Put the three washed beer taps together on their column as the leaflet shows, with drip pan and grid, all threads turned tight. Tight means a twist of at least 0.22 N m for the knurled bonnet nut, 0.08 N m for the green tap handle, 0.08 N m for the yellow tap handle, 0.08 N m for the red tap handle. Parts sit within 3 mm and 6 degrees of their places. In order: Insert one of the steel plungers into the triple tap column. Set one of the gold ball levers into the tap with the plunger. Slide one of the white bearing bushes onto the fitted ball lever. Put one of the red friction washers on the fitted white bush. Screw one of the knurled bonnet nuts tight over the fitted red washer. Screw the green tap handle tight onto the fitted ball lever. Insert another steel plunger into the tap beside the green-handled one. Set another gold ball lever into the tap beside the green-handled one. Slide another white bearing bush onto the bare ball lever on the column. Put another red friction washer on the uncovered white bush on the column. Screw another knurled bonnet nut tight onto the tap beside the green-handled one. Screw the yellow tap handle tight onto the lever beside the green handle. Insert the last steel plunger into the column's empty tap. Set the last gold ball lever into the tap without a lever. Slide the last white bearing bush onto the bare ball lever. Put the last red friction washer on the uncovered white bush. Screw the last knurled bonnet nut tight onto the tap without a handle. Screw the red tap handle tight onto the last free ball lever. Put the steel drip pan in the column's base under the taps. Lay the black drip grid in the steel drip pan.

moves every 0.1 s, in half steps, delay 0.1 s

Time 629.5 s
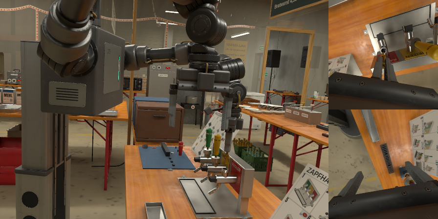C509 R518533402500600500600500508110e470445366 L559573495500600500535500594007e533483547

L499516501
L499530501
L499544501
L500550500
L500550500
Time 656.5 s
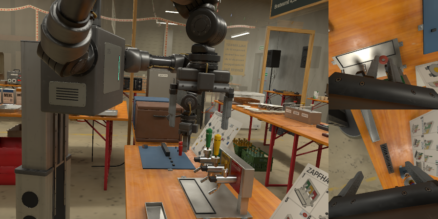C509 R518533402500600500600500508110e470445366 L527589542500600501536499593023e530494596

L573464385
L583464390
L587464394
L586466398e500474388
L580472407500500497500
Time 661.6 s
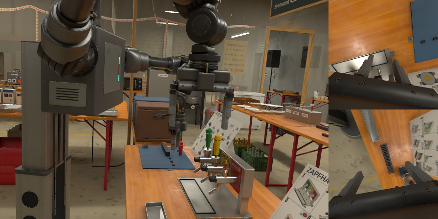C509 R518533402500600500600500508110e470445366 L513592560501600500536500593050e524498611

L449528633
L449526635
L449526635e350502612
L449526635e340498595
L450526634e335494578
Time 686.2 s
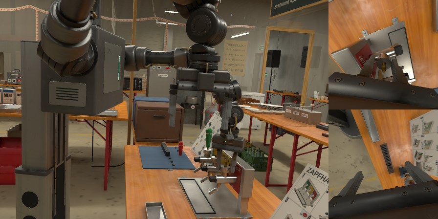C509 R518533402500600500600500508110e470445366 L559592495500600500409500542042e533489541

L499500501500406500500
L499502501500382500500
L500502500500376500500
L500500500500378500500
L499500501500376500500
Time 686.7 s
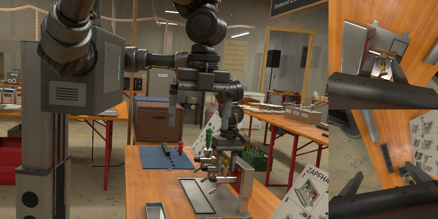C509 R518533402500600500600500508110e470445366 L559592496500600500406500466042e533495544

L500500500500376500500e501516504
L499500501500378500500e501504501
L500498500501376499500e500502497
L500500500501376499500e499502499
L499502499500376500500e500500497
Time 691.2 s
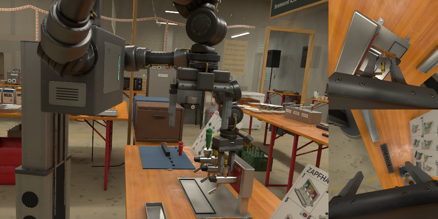C509 R518533402500600500600500508110e470445366 L559593496500600500406500466034e533490541

L501500499500616500500e503506506
L500500500499576501500
L501500501500532500500
L501500501500508500500
hold
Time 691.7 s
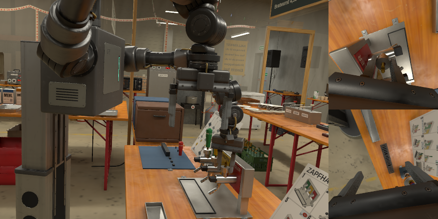C509 R518533402500600500600500508110e470446366 L559593496500600500408500540034e533490542

L501500501500502500510
L501500501500502500508
hold
hold
hold
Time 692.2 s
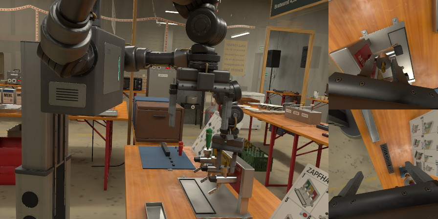C509 R518533402500600500600500508110e470446366 L559593496500600500409500541042e533490542

hold
hold
hold
L497500500
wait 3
L500490500
L500476500
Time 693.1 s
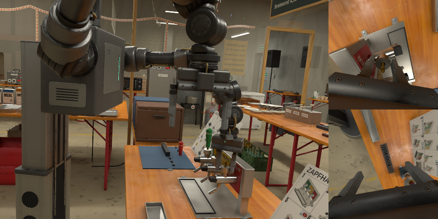C509 R518533402500600500600500508110e470446366 L559593496500600500409500541042e533490542

L500456503500498500500
L498438507500496500500
L495420521500486500500
L492408541500476500500
L487400562500462500500
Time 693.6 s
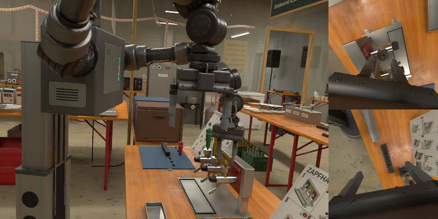C509 R518533402500600500600500508110e470446366 L559580497500600500407500537042e533481546

L483396579500452500500
L483402590500446503500
L481418597500446503500
L478456605501446501500
L478496617501446501500
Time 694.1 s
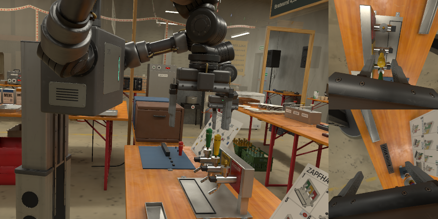C509 R518533402500600500600500508110e470446366 L555555517500600500400500497042e530465570

L476526627501444501500
L474542631500444500500
L473548632500446500500
L473548629500448500500e461534613
L473548629501446501500e454532606
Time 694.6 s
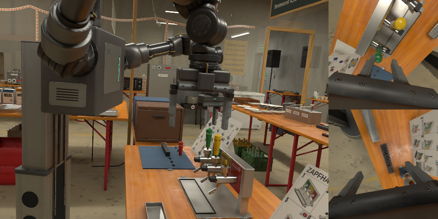C509 R518533402500600500600500508110e470446366 L549561549501600500413501450042e525470601

L474546628501448501500e446534603
L474548631500446500500e436542604
L474548631500446500500e432542594
L474548631500446500500e426540588
L473546629500448500500e425536575
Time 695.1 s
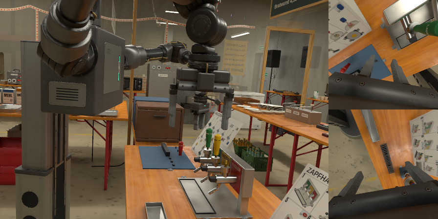C509 R518533402500600500600500508110e470445366 L542573583500600500447500415042e510480628

L473546629500446500500
L473548629500446500500
L473548629503446500500
L474548631503448500500
L474546631501446499500
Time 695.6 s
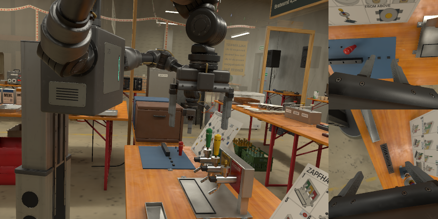C509 R518533402500600500600500508110e470445366 L535586616500600500492500400042e489490646

L474546628500448500500
L478546611500454500500
L483544590501464499500
L490536556501476499500
L495526530501488499500
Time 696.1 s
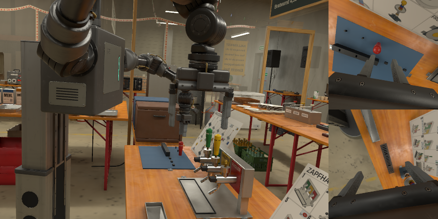C509 R518533402500600500600500508110e470445366 L529598647500600499535499406042e477497652

L500512508
L500504500
hold
hold
hold
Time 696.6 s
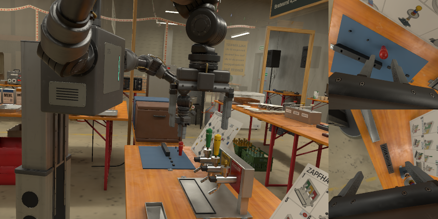C509 R518533402500600500600500508110e470445366 L528602651500600500539500408042e477498652

hold
L501498499
hold
L503500500
hold
L500500500
hold
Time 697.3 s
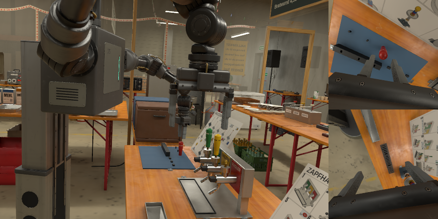C509 R518533402500600500600500508110e470445366 L529602650500600500539500408042e478498652

L500504500
L500514500
L499530499
L500546500
L500552500e516526491
L500546500e514526492
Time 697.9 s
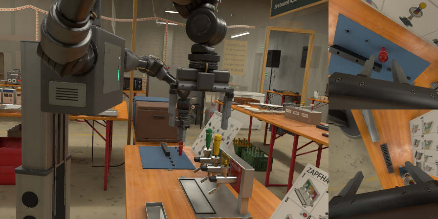C509 R518533402500600500600500508110e470445366 L529607650500600500539500408042e480500651

L499534499e510518493
L500518500e507508496
L499508501e504506499
L500502500
hold
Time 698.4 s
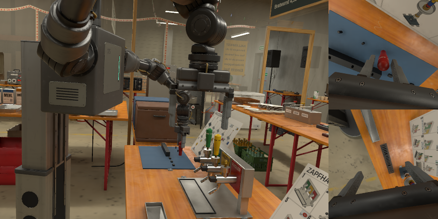C509 R518533402500600500600500508110e470445366 L529615650500600500539500408042e483504649

hold
L500500500500500500492
hold
hold
hold
L500500500500500500492
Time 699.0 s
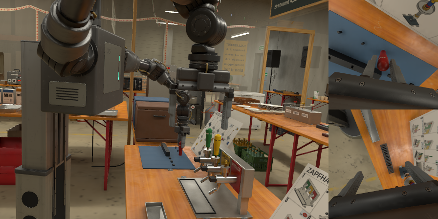C509 R518533402500600500600500508110e470445366 L529615650500600500539500408034e482504649

hold
L500500500500500500492
hold
L500500500500500500492
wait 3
L500490500
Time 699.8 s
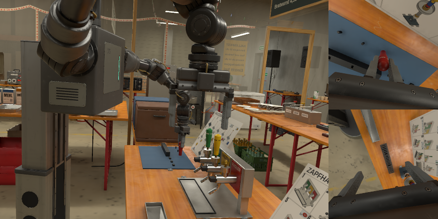C509 R518533402500600500600500508110e470445366 L529615650500600500539500408025e483504649

L499476499500498500500
L500456494500496500500
L501440483500492500500
L502436452500480500500
L501440422501466501500
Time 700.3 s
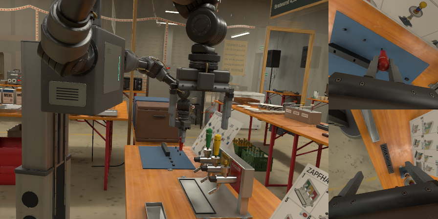C509 R518533402500600500600500508110e470445366 L529605648501600500544500410025e479501651

L504446390500452503500
L507452370499442501500
L506454360499438501500e550484478
L506454360499438501500
L506452357500436500500
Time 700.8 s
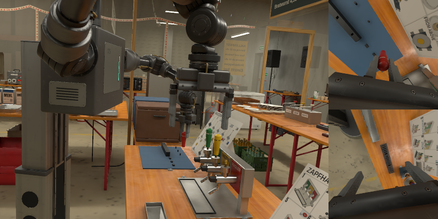C509 R518533402500600500600500508110e470445366 L530592618501600500580500440025e483497650

Re499500499 L505454359499438501500e584480446
L506454357499438501500e593464432
L509454357499436501500e598452417
L511454359499436501500e597446401
L512456360499438501500e590450391
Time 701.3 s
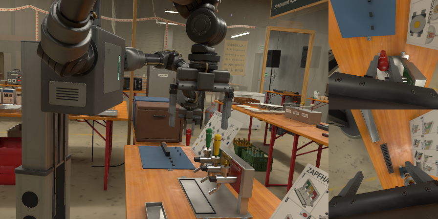C509 R518533402500600500600500508110e470445366 L532580581501600500600499492025e505490634

L513454359499438501500e582442380
L512456363500436500500e569448378
L515454363500436500500e558458375
L519456359499436501500e547452369
L530462362499436501500e536454368
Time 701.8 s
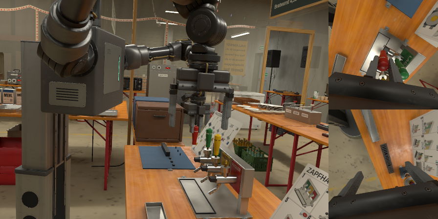C509 R518533402500600500600500508110e470445366 L535568545500600501589500546025e525476604

L544468369499436499500
L558476372499438499500
L569480375499438499500
L573486379499440499500
L569492389499444499500
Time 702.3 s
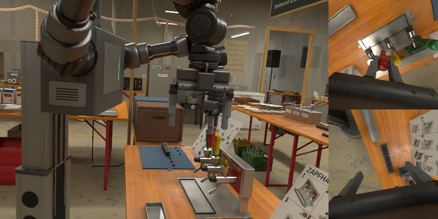C509 R518533402500600500600500508110e470445366 L549561512500600500550500587025e532471570

L552504415500456497500e496518399
L534514446500472497500e495516431
L518520475499486499500
L507520496
hold
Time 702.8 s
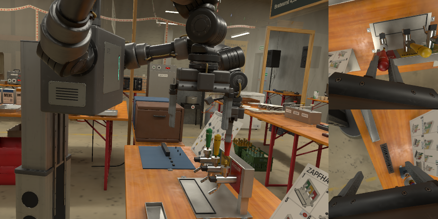C509 R518533401500600500600500508110e470445366 L559564495500600500523500597025e532476547

hold
L500500500
hold
hold
L499504501
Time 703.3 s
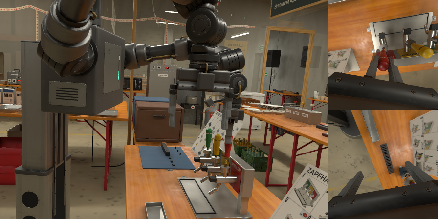C509 R518533402500600500600500508110e470445366 L559565495500600500523500597025e532477547

L499508501
L499514501
L500518500
L500518500
L500512500
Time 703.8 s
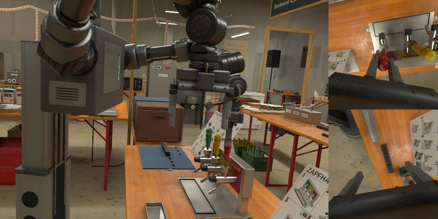C509 R518533402500600500600500508110e470445366 L559568495500600500523500597025e533479547

hold
hold
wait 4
L499498501
hold
hold
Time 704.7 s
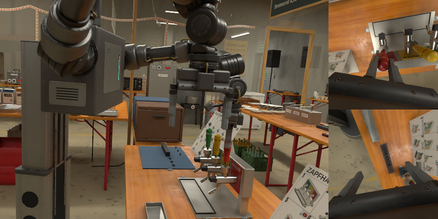C509 R518533402500600500600500508110e470445366 L559569495500600500524500597025e533480547

L500500500
hold
L500504500
L500508500
L500510500
L500510500500508500500
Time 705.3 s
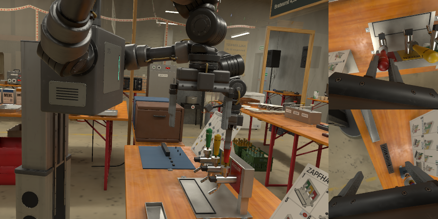C509 R518533402500600500600500508110e470445366 L559570495500600500523500597025e533481547

L500506500500550500500
L499504499500596500500e493474490
L499504499500620500500
L499504499500626500500
L500504500500626500500
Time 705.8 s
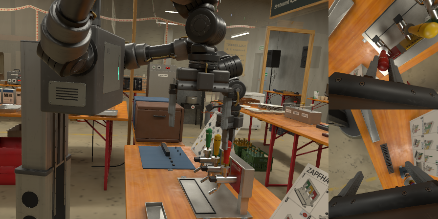C509 R518533402500600500600500508110e470445366 L559571496500600500579500562025e532477545

L500504500500624500500e489470485
L499504499500624500500e492480488
L499504499500626500500
L499504499500626500500e500500497
L499504499500624503500e501504501
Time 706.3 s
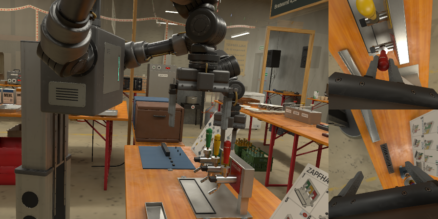C509 R518533402500600500600500508110e470445366 L559571496501600500590499456025e530471543

L499504499500624503500e503508503
L499504499499626501500e503506503
L497504500499626501500e501502501
L497504500499624501500e500500500
L497504500501626501500e500502500
